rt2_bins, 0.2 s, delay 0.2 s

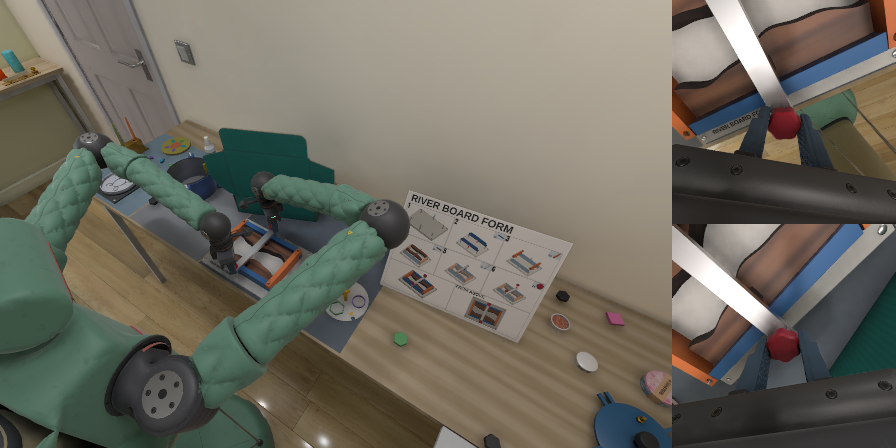R 710 -64 86, 0 0 -100, 71 71 0, 32. L 497 -20 85, 0 0 -100, -77 -64 0, 32. Base. Camera 22 -593 1039, 61 25 -75, 36 -93 -1

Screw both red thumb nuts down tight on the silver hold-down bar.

0 128 128 128 128 128 91 152 128 128 128 128 128 75 152 128 128 128
